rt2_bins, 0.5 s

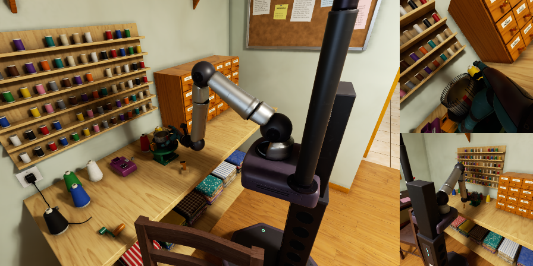R 652 -24 146, 89 37 -26, 40 -91 8, 96, tips 0 -11 119, 26 141 100, 3 107 126, -16 104 123, -34 117 93. Base. Camera -26 719 708, 44 -75 -49, -88 -47 -7

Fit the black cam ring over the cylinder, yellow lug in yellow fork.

0 128 128 125 128 128 128 0 127 112 125 128 128 128 128 140 126 127 142 125 128 128 128 128 128 128
